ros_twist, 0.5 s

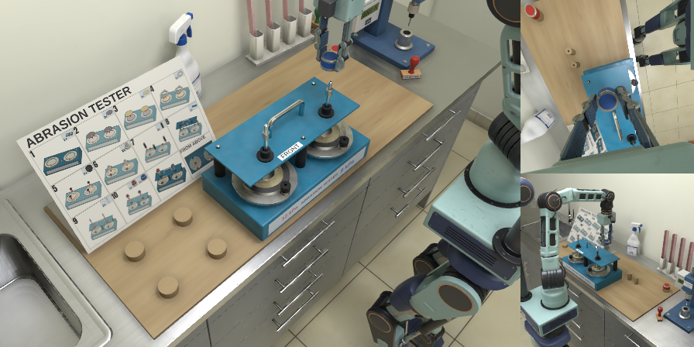R 468 101 305, -1 0 -100, -100 0 1, 43. Base. Camera -91 887 1002, 46 -46 -76, -70 -72 1

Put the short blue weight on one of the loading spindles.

twist: {linear: {x: -0.064, y: 0.070, z: 0.005}, angular: {x: -0.01, y: -0.01, z: 0.00}}
gripper: {position: 0.034}
cmd_vel: {linear: {x: 0.000, y: 0.000}, angular: {z: 0.000}}
